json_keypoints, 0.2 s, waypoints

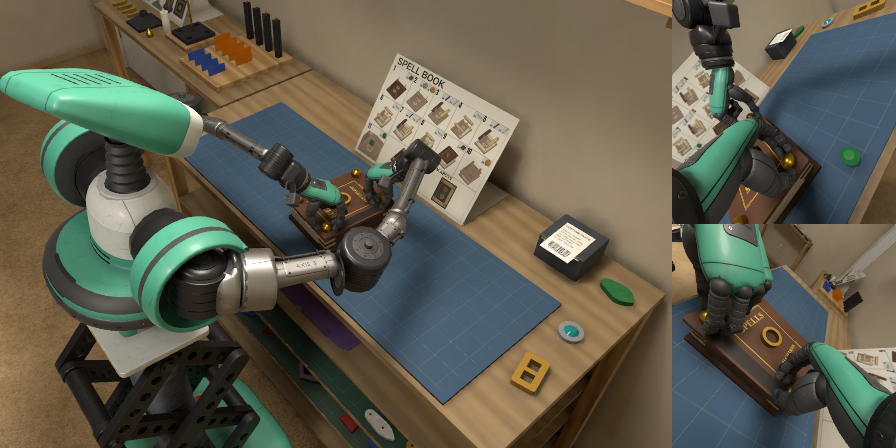R 589 -71 85, 0 1 -100, -8 100 1, 11, tips 15 33 124, 24 60 126, 7 60 125, -10 40 66, -21 39 59. L 438 -53 88, 0 0 -100, -89 45 0, 23, tips 14 -28 123, 24 -66 125, 6 -66 125, -10 -41 63, -22 -40 56. Base. Camera -193 -859 1081, 46 56 -70, 77 -63 0
{"right": {"points": [589.0, -72.1, 205.0, 590.5, -86.9, 84.9, 588.2, -55.6, 85.2], "thumb": [14.8, 33.5, 124.5], "index": [23.7, 59.9, 125.5], "middle": [6.7, 59.8, 125.0], "ring": [-9.8, 39.8, 66.3], "little": [-21.2, 39.3, 59.4]}, "left": {"points": [438.2, -52.6, 207.7, 418.6, -43.3, 87.7, 457.0, -62.7, 87.7], "thumb": [14.4, -28.0, 123.4], "index": [23.9, -66.3, 125.3], "middle": [6.4, -65.8, 125.4], "ring": [-10.2, -40.9, 62.5], "little": [-21.7, -40.1, 56.5]}, "base": [0.0, 0.0, 0.000]}

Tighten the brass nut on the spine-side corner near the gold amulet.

{"right": {"points": [588.4, -73.6, 194.5, 589.5, -90.6, 74.4, 587.3, -55.5, 74.6], "thumb": [14.4, 31.2, 125.0], "index": [24.0, 62.4, 126.3], "middle": [6.2, 60.3, 125.6], "ring": [-9.8, 39.9, 65.0], "little": [-20.9, 39.3, 58.9]}, "left": {"points": [438.3, -54.3, 206.9, 417.2, -50.9, 86.9, 459.6, -57.9, 86.9], "thumb": [14.3, -28.1, 123.4], "index": [23.9, -65.9, 125.3], "middle": [6.3, -64.7, 124.9], "ring": [-10.2, -40.4, 64.5], "little": [-21.0, -39.6, 58.0]}, "base": [0.0, -0.1, 0.000]}
